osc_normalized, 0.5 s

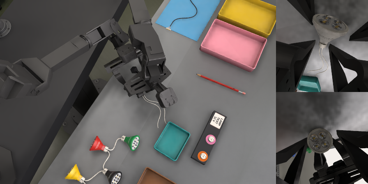R 369 -5 23, 62 -45 -64, 62 78 6, 66. L 401 -34 15, -11 -16 -98, 54 82 -20, 32. Camera 519 -287 729, -18 33 -93, 92 39 -4

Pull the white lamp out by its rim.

[-0.003, -0.032, 0.013, -0.025, -0.020, -0.032, -1.00, 0.009, -0.004, -0.003, -0.008, -0.004, 0.007, 0.84]
